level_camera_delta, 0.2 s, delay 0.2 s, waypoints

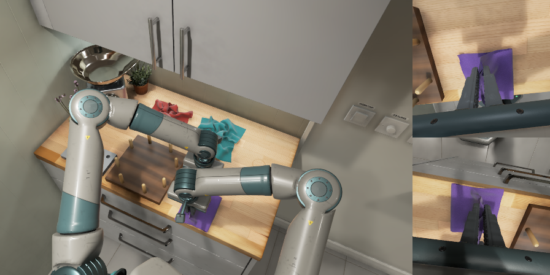R 9 1008 449, 5 99 13, -92 0 38, 9. L 44 1006 542, 0 100 -1, 92 0 -38, 10. Base. Camera 1092, 5 79 61, 100 -6 0

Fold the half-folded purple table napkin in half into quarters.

R560470476501501499497 L556470479501502500495 B500500500
